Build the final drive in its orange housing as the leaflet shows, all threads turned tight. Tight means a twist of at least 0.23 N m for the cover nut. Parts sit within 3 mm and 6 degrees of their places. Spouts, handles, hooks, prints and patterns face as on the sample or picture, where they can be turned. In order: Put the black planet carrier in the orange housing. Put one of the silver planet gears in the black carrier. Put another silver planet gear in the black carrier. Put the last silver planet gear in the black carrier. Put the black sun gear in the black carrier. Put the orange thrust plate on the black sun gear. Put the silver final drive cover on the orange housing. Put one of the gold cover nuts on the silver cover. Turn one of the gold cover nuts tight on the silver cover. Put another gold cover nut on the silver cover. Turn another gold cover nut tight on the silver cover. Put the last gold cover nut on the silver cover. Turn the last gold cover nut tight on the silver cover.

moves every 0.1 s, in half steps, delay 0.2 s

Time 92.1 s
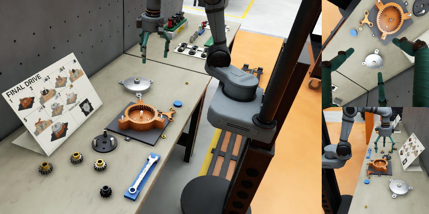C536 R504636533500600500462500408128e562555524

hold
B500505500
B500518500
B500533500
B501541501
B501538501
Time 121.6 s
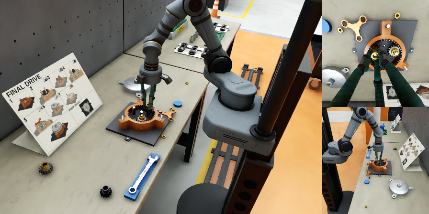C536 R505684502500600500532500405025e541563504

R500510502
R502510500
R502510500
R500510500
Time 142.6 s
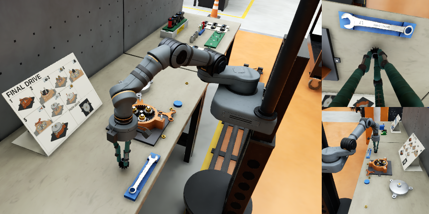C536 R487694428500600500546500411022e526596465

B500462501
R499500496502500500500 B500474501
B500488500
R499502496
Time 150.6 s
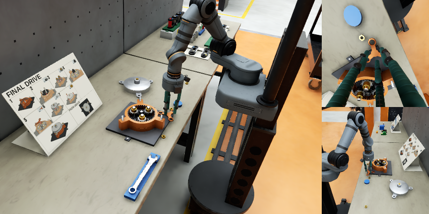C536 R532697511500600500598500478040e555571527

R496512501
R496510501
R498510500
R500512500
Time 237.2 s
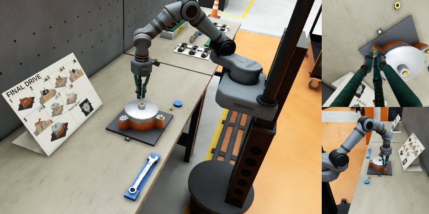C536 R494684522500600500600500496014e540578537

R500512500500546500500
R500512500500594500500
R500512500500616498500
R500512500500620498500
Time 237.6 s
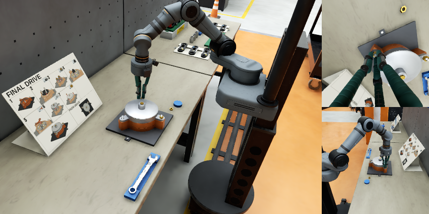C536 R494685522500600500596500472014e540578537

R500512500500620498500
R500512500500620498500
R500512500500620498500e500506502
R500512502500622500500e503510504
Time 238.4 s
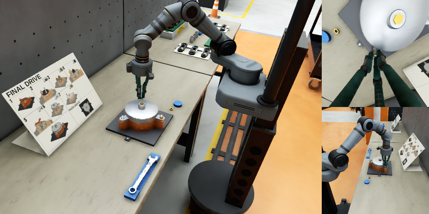C536 R494685522500600500452500412014e540578537

R500512502500620500500
R500512502500620500500
R500512502500620498500
R500512500500620498500
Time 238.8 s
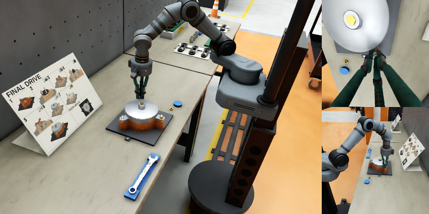C536 R494685522499600500402499482014e540578537

R502512500500622498500e500510502
R502512500500622498500
R502512500500620498500
R502510500500612498503
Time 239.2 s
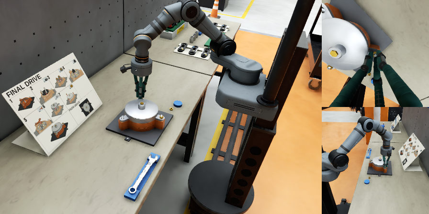C536 R493685522499600500424500565013e540579537

R504504499500572498500
R504496499
R502496500
R500496500500502500500
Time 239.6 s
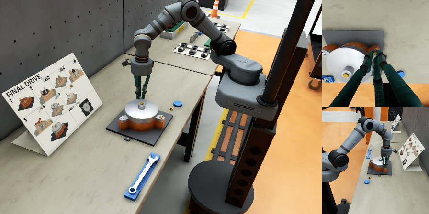C536 R494685522500600500468500595017e541578537

hold
hold
R500500500500460500497
R500500498500418500500
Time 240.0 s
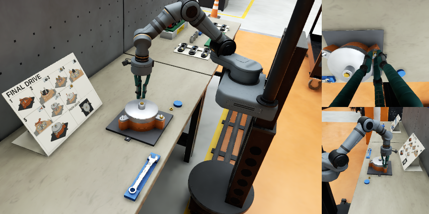C536 R494684522500600500468500595017e541578537

R500500498500404502500
R500500500500404502500
R500500500500402500500
R500500500500402500500
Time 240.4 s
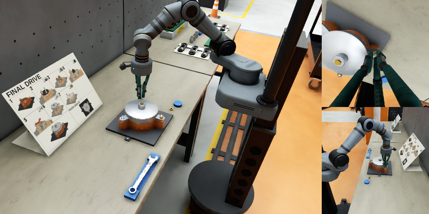C536 R494684522500600500416500555014e541578537

R500502500500404500500
R500502500500410500510
R500502500500444500500
R500504500
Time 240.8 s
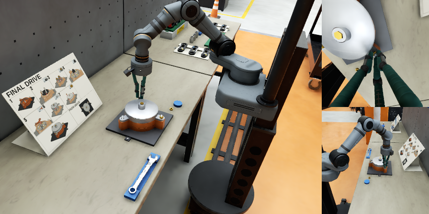C536 R494684522500600500401500486014e540577537

R500508500500498500500
R500510500500500500484
R500508500
R500504500500502500500
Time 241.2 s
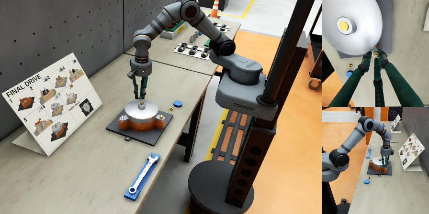C536 R494686522500600500403500478023e540578536

R500502500500512500500e505504503
R502502500500524500500
R502502500500528500500
R502500500500530500500
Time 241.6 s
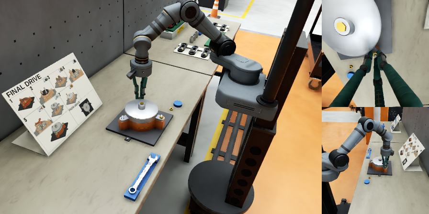C536 R494686522500600500401500486016e540579537

R502500500500532500500
R502500500500530500500
R502500500500520498500
hold
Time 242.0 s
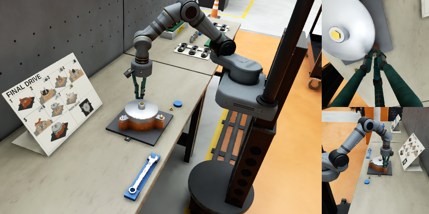C536 R494686522499600500400499506016e540579537

hold
R502500500500504500510
R502500500500504500504
hold
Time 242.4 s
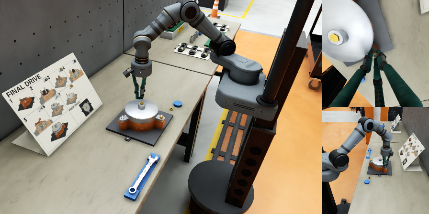C536 R494686522500600500400500509017e540579537

hold
hold
hold
R500476498
R504454501500498500510
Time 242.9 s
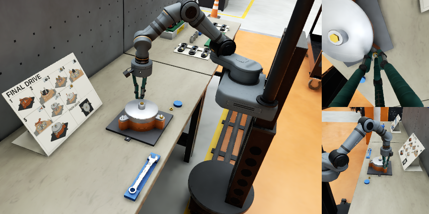C536 R494686522500600500400500510020e540579537

R525446511500478500500
R551456522500454500500
R571484527500432500500
R578514525500418500500
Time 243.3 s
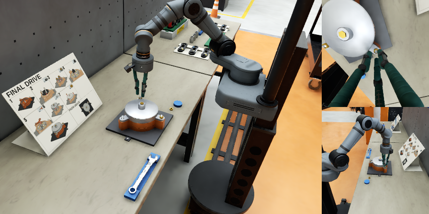C536 R498677523500600500400500498030e548571540

R579534519502412498500
R578542513502410498500
R577548507500410498500
R574550503500412498500
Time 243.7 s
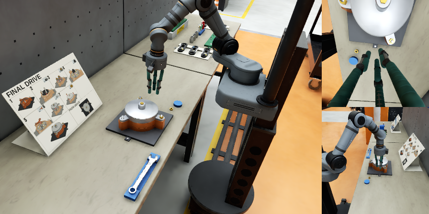C536 R515681528499600500420500440030e557568543

R571556500500410500500e515512493
R563558498500414500500e507518484
R546550497500430498500e497520484
R528540496500450498500
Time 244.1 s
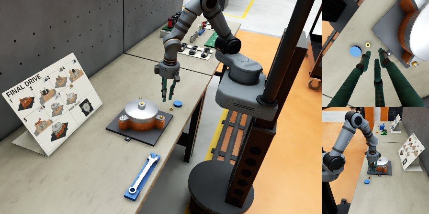C536 R531693528499600500476500403030e560570541

R512524498500474498500
hold
R500500498500500500500
hold
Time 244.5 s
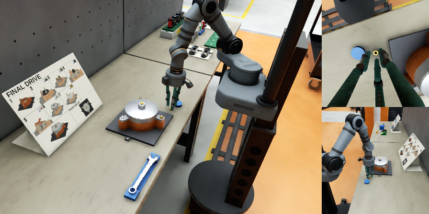C536 R536700528500600500507500400030e559573539

R500500500
R500500500500496500500
R500504500500474500500
R500508500500450500500
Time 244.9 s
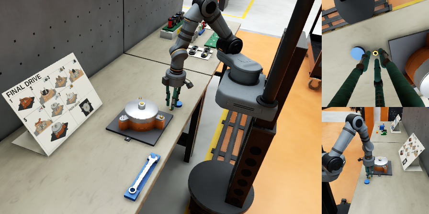C536 R536700527500600500508500400030e559573539

R500510502500438500500
R500510502500442500500
R500510500500464500500
R500510500
